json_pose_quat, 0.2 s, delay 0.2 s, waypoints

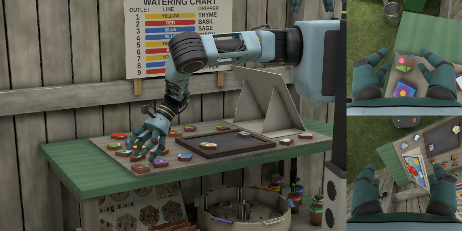R 441 -36 505, 0 0 -100, 0 100 0, 112, tips 19 -66 131, 19 66 131, -19 66 131, -19 -66 131. L 155 623 73, -36 57 -73, 85 53 0, 62, tips 19 39 131, 19 -39 131, -19 -39 131, -19 39 131. Base. Camera -1341 700 545, 97 -12 -23, -12 -99 -1
{"right": {"position": [0.441, -0.036, 0.505], "rotation": [0.001, 0.000, -1.000, 0.001], "gripper": 0.112, "thumb": [0.019, -0.066, 0.131], "index": [0.019, 0.066, 0.131], "middle": [-0.019, 0.066, 0.131], "ring": [-0.019, -0.066, 0.131]}, "left": {"position": [0.155, 0.623, 0.073], "rotation": [0.320, -0.452, -0.814, -0.176], "gripper": 0.062, "thumb": [0.019, 0.039, 0.131], "index": [0.019, -0.039, 0.131], "middle": [-0.019, -0.039, 0.131], "ring": [-0.019, 0.039, 0.131]}, "base": [0.000, 0.000, 0.000]}

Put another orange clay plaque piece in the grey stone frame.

{"right": {"position": [0.442, -0.037, 0.505], "rotation": [0.000, 0.000, -1.000, 0.000]}, "left": {"position": [0.148, 0.635, 0.063], "rotation": [0.319, -0.457, -0.810, -0.181], "thumb": [0.019, 0.038, 0.131], "index": [0.019, -0.038, 0.131], "ring": [-0.019, 0.038, 0.131]}}
